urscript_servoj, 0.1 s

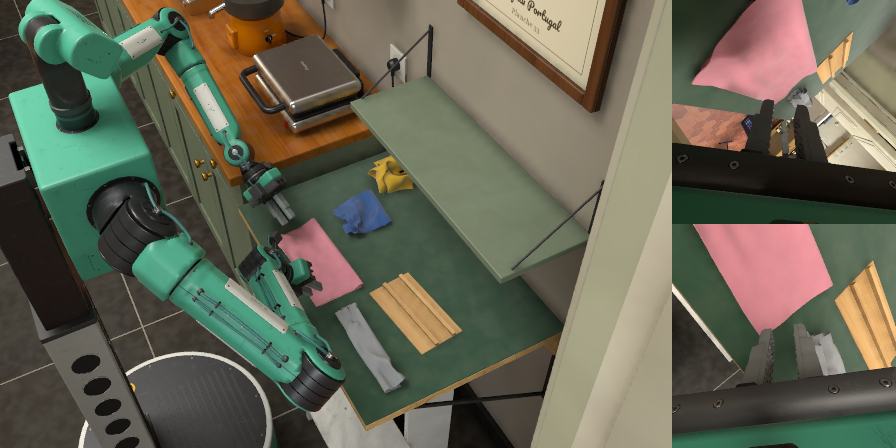R joints 43 47 -95 127 2 -76 21, 426 -160 66, 59 6 -80, 77 -31 55, 20. L joints 74 45 -126 112 -61 -7 -120, 461 71 88, 23 -80 -55, 59 -33 73, 21. Torso joints 765. Base. Camera 25 -1251 1504, 28 63 -72, 89 -45 -5
servoj([0.7492, 0.8280, -1.6641, 2.2226, 0.0364, -1.3337, 0.3693]) # right
rq_move(209) # right
servoj([1.2998, 0.7881, -2.1983, 1.9467, -1.0639, -0.1274, -2.0884]) # left
rq_move(207) # left
set_torso([0.765])
set_base([0.000, 0.000, 0.0000])

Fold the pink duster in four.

servoj([0.7388, 0.8113, -1.6337, 2.2174, 0.0775, -1.3681, 0.4131]) # right
servoj([1.3129, 0.7589, -2.2174, 1.9535, -0.9529, -0.2055, -2.0561]) # left
rq_move(197) # left
